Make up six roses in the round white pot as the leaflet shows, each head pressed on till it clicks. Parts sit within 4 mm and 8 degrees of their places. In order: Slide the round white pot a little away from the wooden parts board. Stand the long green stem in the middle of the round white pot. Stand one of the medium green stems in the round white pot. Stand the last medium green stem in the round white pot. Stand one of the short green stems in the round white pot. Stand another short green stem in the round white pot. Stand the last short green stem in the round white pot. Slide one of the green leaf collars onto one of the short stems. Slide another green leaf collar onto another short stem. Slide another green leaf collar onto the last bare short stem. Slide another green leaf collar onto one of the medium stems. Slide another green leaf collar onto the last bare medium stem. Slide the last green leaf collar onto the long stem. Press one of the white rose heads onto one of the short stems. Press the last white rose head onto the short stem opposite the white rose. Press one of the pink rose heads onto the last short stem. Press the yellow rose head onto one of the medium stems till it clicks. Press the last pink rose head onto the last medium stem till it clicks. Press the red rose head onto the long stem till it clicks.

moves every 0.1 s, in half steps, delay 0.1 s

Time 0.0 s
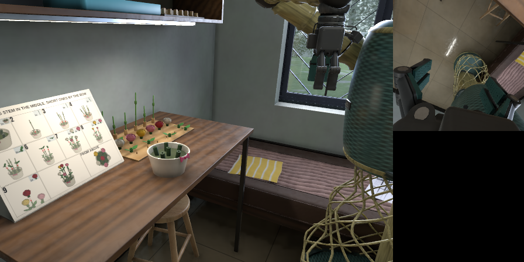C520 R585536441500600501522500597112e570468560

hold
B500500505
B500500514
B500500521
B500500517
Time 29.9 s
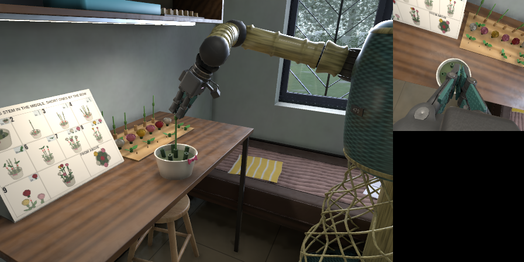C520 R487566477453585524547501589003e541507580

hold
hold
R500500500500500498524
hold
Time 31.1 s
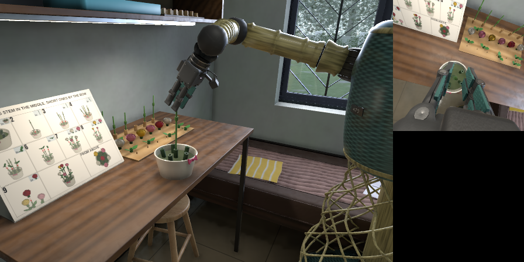C520 R485556478453585524546501589030e542505580

R440464537498500498500
R427496552499500496500
R426522560499500496500e506522529
R432544564499500496500e505536535
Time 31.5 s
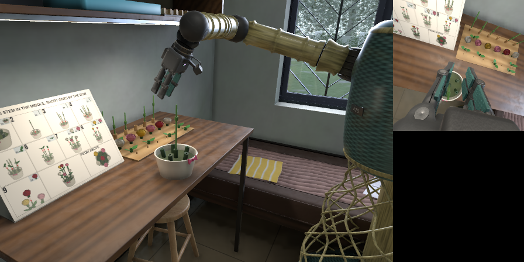C520 R471551487456587523547500589030e543502584

R435556567497500495500e505538535
R435560567497500495500e505534531
R437560565497500495500e504538527
R434554561497498495500e501536518
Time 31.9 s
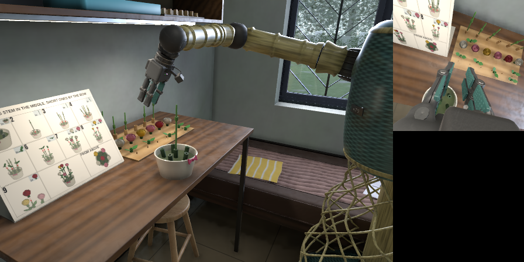C520 R455564503460589521547500588030e544512592

R430550560497498493500e498534510
R422544559497500493500e496532501
R419538556497500495500e491528491
R413528551497500495500e487524478
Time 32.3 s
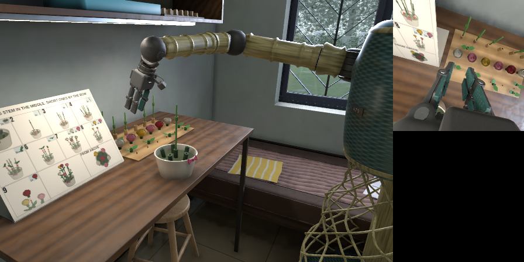C520 R441573514464592519546500589030e544517592

R410520549497500495500e483522465
R404512544496500497500e479516452
R403508542498500498500e477514438
R408500534e475514427
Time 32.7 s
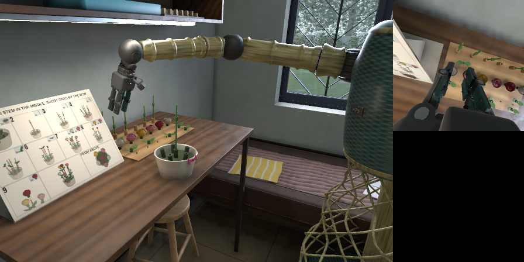C520 R421577525468593516547500588030e540522585

R417494528500498500500e474514419
R436494519500498500500
R458496510500500500500
R477496503
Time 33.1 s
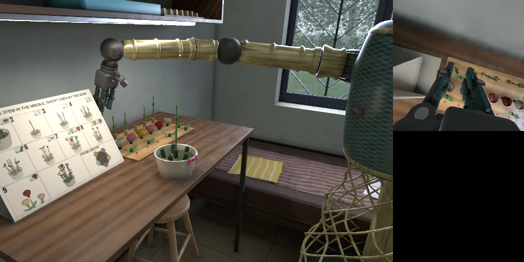C520 R405577532470594515546500589030e535524568

hold
R500498498
hold
hold
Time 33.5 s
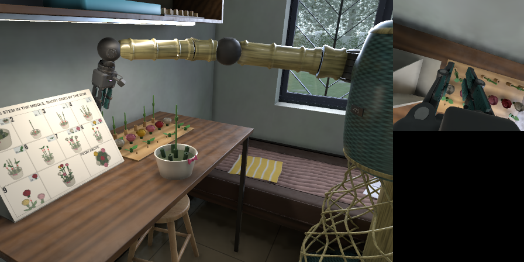C520 R403576532470594516546500589030e534525564

hold
R500498498
R501498496
hold
hold
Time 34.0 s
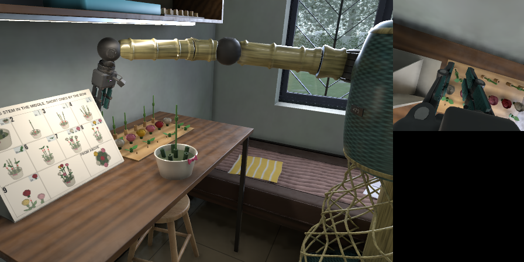C520 R403576532470594516546500589030e534525564

hold
R501514504499500504500
R501528506499500506500
R497538510501500506500
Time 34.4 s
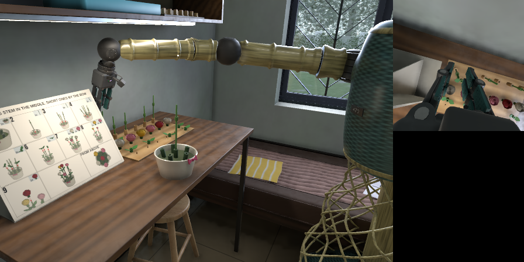C520 R403578532468594516546501589030e534526566

R491538509
R490534502499500504500
R492526501e498520498
R497514504e498514500
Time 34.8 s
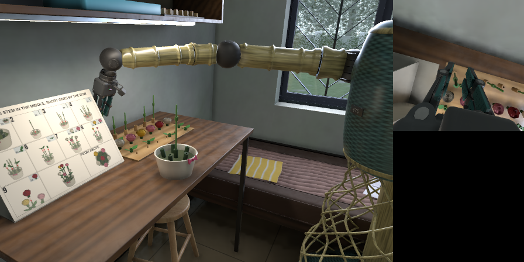C520 R402585533466593516546502589030e534528566

Re500508498
hold
R500496498
hold
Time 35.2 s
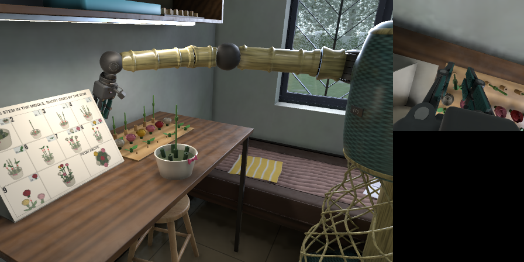C520 R401587534465592516546502589030e534530566

hold
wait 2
R502500500
hold
hold
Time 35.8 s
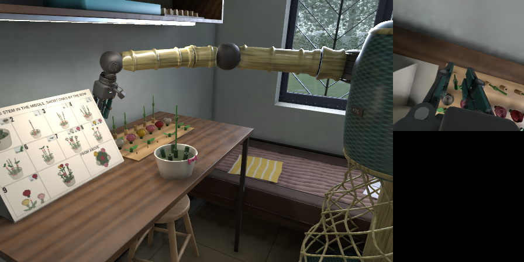C520 R401588534465592516546502589030e534530567

R500498500
R500498498500500500470
R500498498
hold
hold
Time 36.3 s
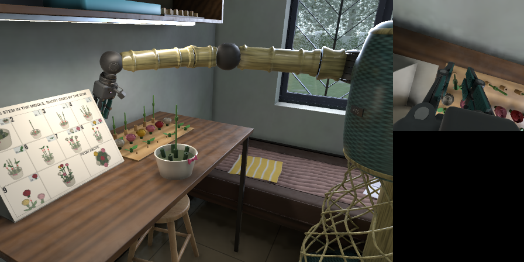C520 R401588534465592516546502589030e534530567

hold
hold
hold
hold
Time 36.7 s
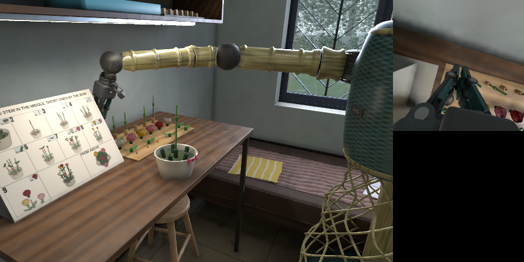C520 R401588534465592516546503589005e534530566

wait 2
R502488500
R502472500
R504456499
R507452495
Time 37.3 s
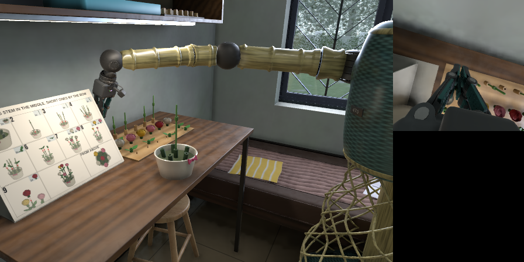C520 R401584534465592515546503589005e535527567

R515458482500500498500e501482504
R529468466501500496500e502486510
R544482448501500496500e507486519
R557492432501500496500e504490517
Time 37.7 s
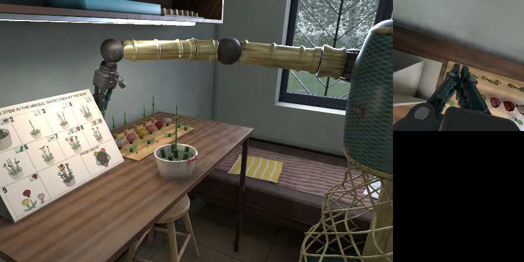C520 R405576530466593516546502589005e535524569

R566496423501500494500
R569500419499500492500
R571502420500500490500e499494496
R571502420500500488500e500494490
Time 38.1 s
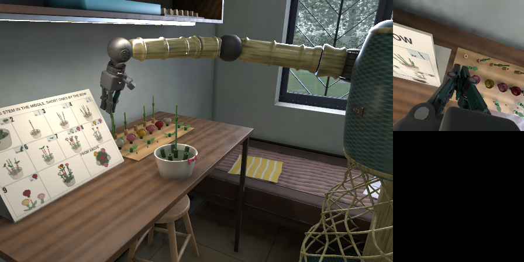C520 R418575515469594516546500589004e536521572

R573502420500500486500e496498483
R575496422500500486500
R576492425498500486500
R578486429498500484500e497492481
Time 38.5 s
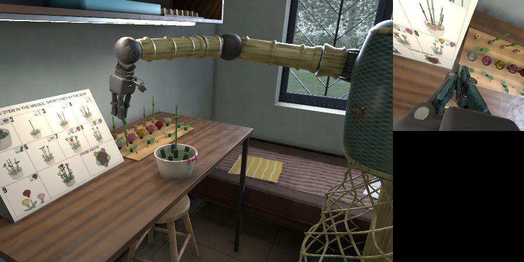C520 R433575498477596516546496589004e536520570

R579478433500500484500e497488479
R578468441500500486500e500486488
R574460453500500488500e501478492
R563460471500500490500e504480503
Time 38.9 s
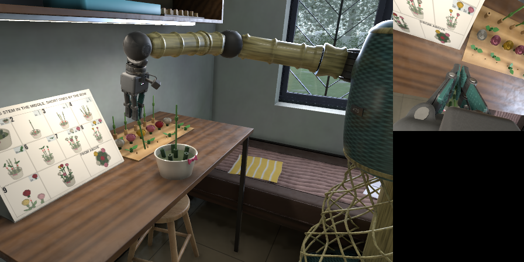C520 R452570483487598516545492589004e536516567

R545472487e503488507
R527494496
R514506500501502496500
R506504499
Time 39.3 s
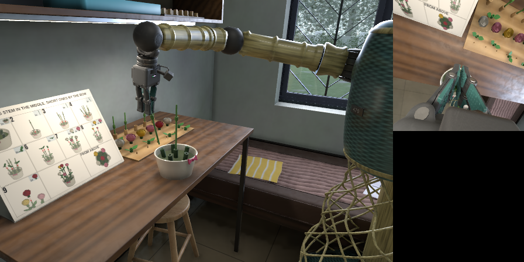C520 R460565480490598515545491589004e536514569

hold
hold
hold
R500502500
R502506500498498500500
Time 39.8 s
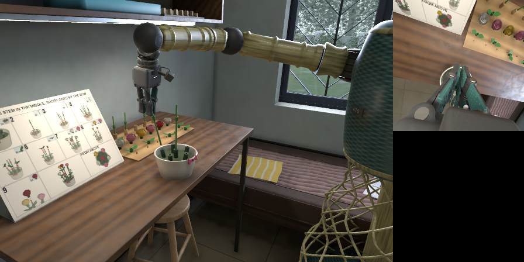C520 R461566480492598516545490589004e536514568

R504510503498498502500
R504510503498500502500
R502510500
R502510498
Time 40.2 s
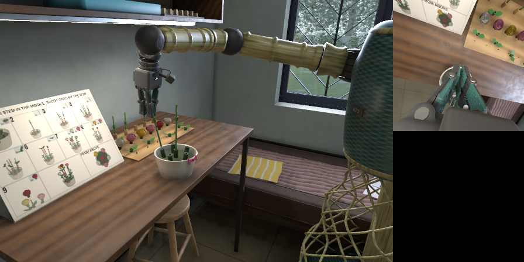C520 R461568480491599514545491589004e536515570

R502510498
R502510500
R504510501
R504510501
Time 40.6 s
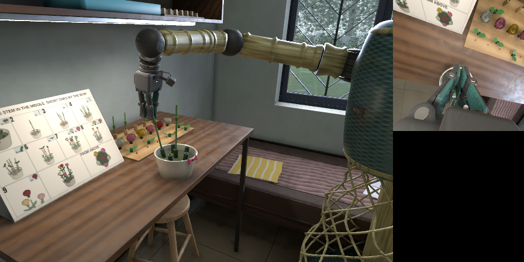C520 R462570480491599514545491589004e536516570

R502510498e501512506
R502510498
R504510499
R504508499
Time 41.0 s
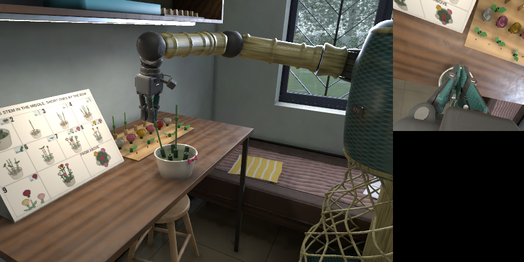C520 R462573480491599514545491589004e536518571

R504508501
R502510500
R502510500
R502510498
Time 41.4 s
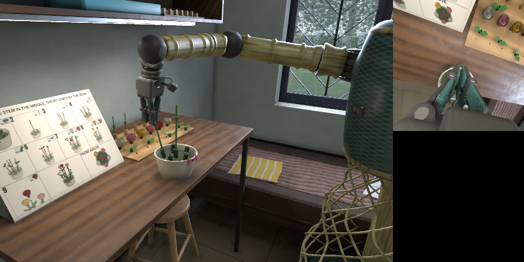C520 R463575480491599514545491589004e536518571

R502506498
hold
hold
R500500500500500500524
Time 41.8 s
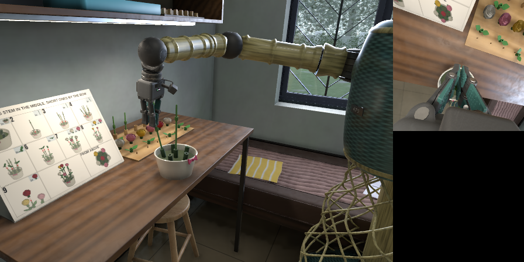C520 R463576480491599514545491589004e536519572

hold
hold
hold
R500498500
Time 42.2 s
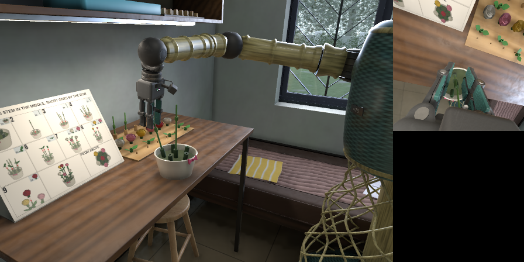C520 R463576480491599514545491589030e536519572

R496482499
R490468500e502490498
R480470511e500496498
R470486524500500502500
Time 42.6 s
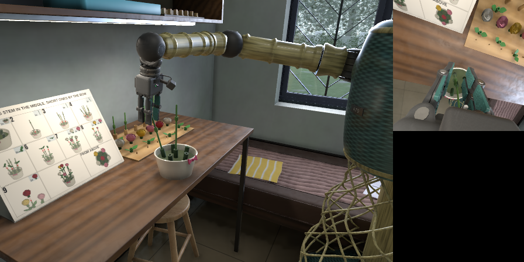C520 R461572481491599514545491589030e536518571

R466502549
R472514575499500504500e513504548
R479518596501500506500e520510570
R486518603e525512577
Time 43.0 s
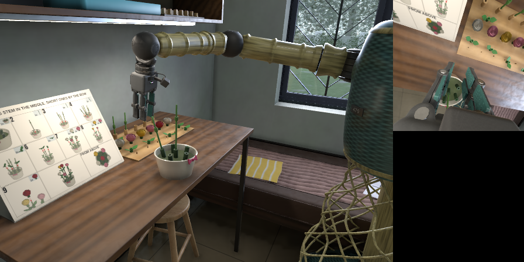C520 R455574496488598514545493589030e539519580

R492516606501500504500e530508581
R496514607501500506500e534510584
R498508605499500506500e536506580
R498506605499500506500e539508579
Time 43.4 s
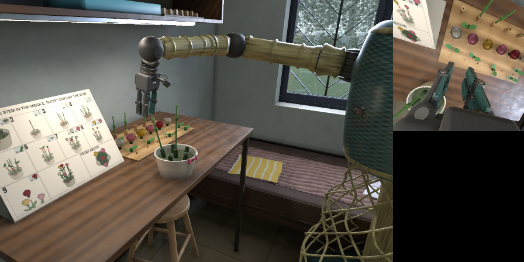C520 R453576516484598514545494589030e544520593

R498506605501500506500e543508577
R498504605501500506500e542504571
R500504605501500506500e544506569
R498500607501502506500e543506563
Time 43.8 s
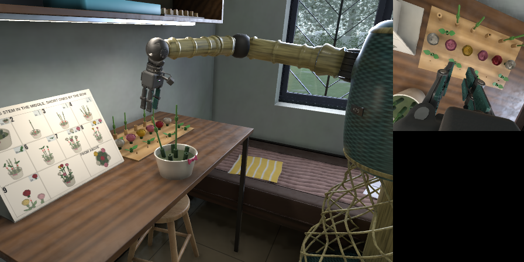C520 R453578540480597514545496589030e553522610

R500500607501502506500e545506562
R498498605501500506500e546502558
R496496605501500506500e544504553
R494496606501500506500e543506549
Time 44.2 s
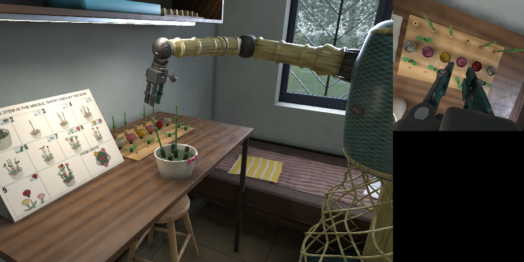C520 R452578563475596515546498589030e563523624

R492498606e542510545
R490498606501500504500
R486496603501500504500
R482494603501500504500e528504527
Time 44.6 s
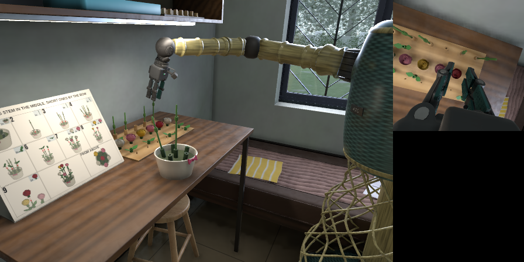C520 R449577589472595515546499589030e573524635

R480496594499500504500e519508519
R477498584e514504512
R478498561502500502500e507500505
R484498538e500502500
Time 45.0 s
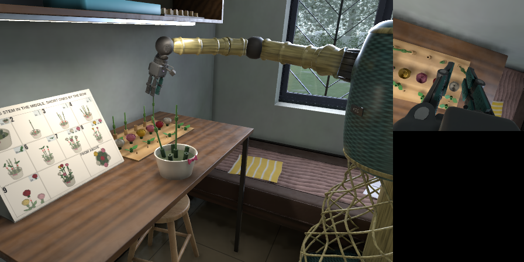C520 R445577606471594515546500589030e576525638

R491498517502502502500e500504500
hold
hold
hold
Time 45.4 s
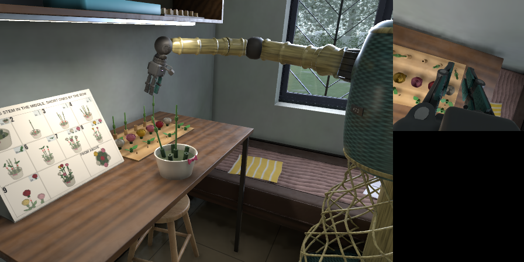C520 R444577610470594516546500589030e576525638

hold
hold
R501498496
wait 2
R502498498
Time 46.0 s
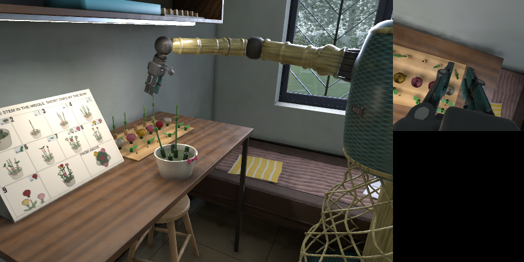C520 R444577610470594516547500588030e576525638

hold
R502500500
R504512501499500504500
R504526503501500506500
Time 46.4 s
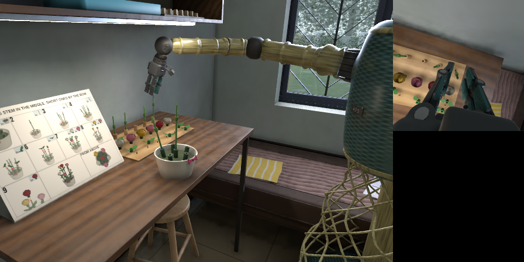C520 R444577610469594516547500588030e576525638

R499534506501498506500
R493536505499500504500
R491532505
R491522503500500502500
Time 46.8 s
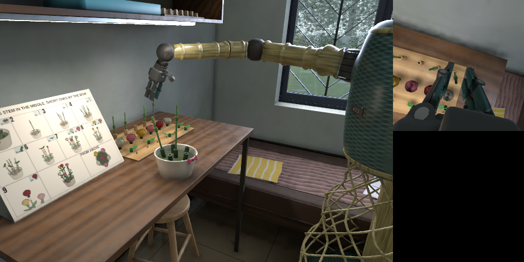C520 R443585611466593516547502589030e578527639

R496512499
hold
hold
hold
R500498500500500500470
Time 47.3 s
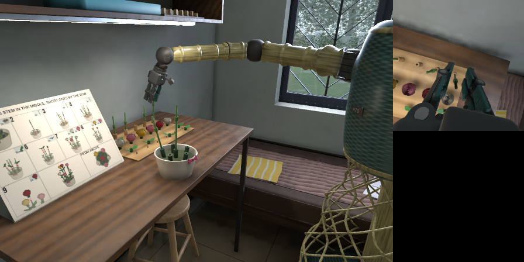C520 R442587611465592516546502589030e577528639

hold
hold
hold
hold
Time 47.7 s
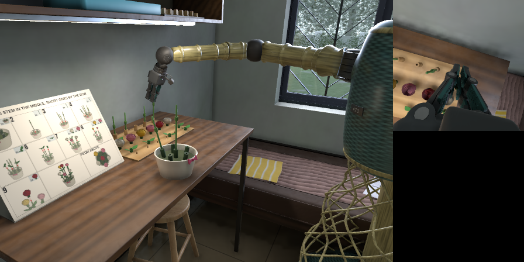C520 R442587611465592516546502589005e577528639

hold
R502488498
R502468498e500496500
R505456497e504496503
R509454493
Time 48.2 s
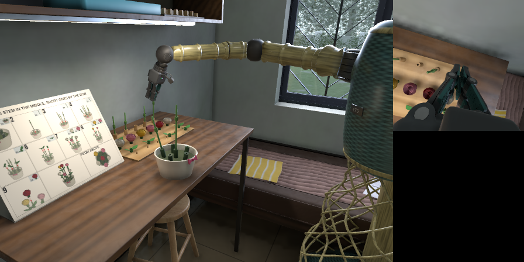C520 R442585611465592516546503589004e577528639

R519464479
R537478459498500498500
R552484437
R564486423496500497500
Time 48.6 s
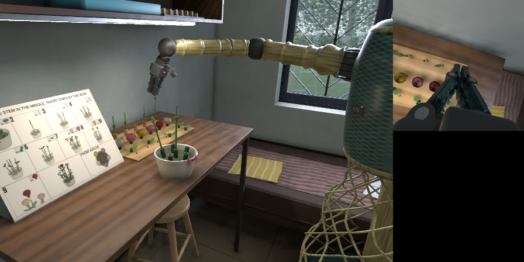C520 R446577607465593515546503589004e579526641

R570488416496500497500e520502515
R570492412494500497500
R571496408495500495500
R569494407495500495500
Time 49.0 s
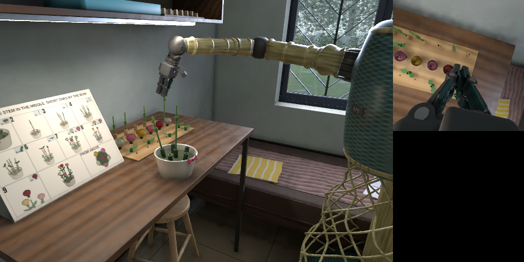C520 R462575587466593513546505588004e584525644

R567496405493500495500e500500500
R565496405493498495500e493504495
R561498404493498495500e487498490
R558498402493500495500e478494483
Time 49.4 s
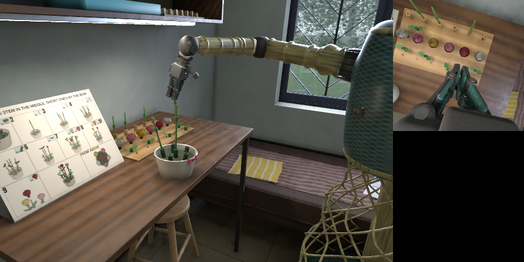C520 R477574567468595508546508589004e583524643

R554496399493500495500e475496480
R551496394491500495500e468494473
R545496392491500495500e461494466
R533494390493500495500e452490456
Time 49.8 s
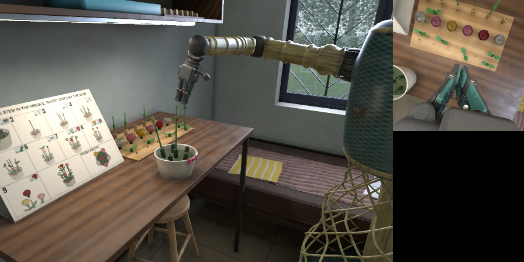C520 R487574548471596504546511588004e579523640

R521492388495500495500e445488447
R509490386494500497500e439488436
R491484389494498497500e438490432
R470480394494498497500e437488426
